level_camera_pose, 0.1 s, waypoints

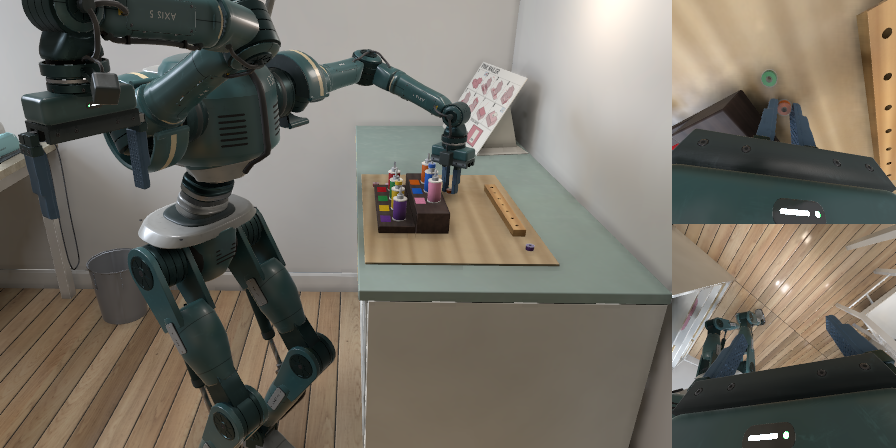R -283 229 621, 0 100 0, -59 0 -81, 110. L 319 536 1470, 0 100 0, 75 0 -66, 19. Base. Camera 568, 0 40 92, 100 0 0
R429557405500600500441500419110 L580634618500600500575500434019 B500500500

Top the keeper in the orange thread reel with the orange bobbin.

L579629617500600500575500434014
